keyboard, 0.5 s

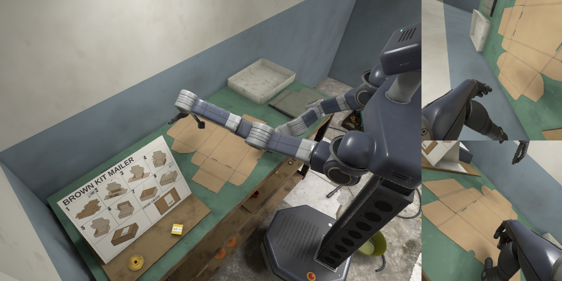R 228 948 805, -7 100 4, -88 -8 46, 28, tips 16 17 107, 16 77 108, 6 43 74, -10 40 66, -22 39 60. L -151 769 845, -61 77 21, -53 -19 -83, 96, tips 15 9 124, 21 -102 125, 4 -103 125, -12 -103 122, -28 -102 103. Base. Camera 1840, -1 74 67, 100 1 0

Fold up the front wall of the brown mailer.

L> a1 f2 e1
